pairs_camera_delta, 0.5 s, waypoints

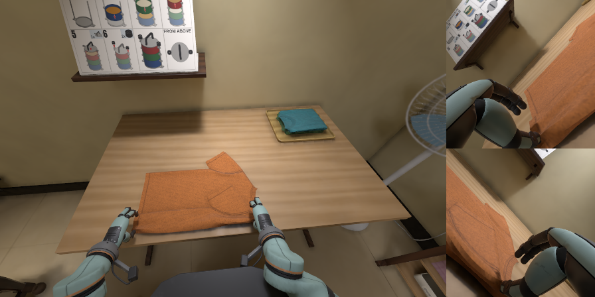R 101 215 555, -4 29 96, -7 -96 29, 38, tips 13 14 105, 18 64 105, 3 64 105. L -281 236 528, -4 29 96, 7 95 -29, 37, tips 12 -14 104, 18 -64 105, 4 -64 105. Base. Head -5 42. Camera 1383, 1 -67 -75

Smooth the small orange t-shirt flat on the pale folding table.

R: position x=+0 y=-36 z=-33 rotation rx=+0.0 ry=+0.1 rz=+0.0 grip=-1 thumb thumb_x=+0 thumb_y=+0 thumb_z=+0 index index_x=+0 index_y=+0 index_z=+0 middle middle_x=+0 middle_y=+0 middle_z=+0 | L: position x=+0 y=-24 z=-24 rotation rx=+0.0 ry=+0.0 rz=+0.0 grip=-1 thumb thumb_x=+0 thumb_y=+0 thumb_z=+0 index index_x=+0 index_y=+0 index_z=+0 middle middle_x=+0 middle_y=-1 middle_z=+0
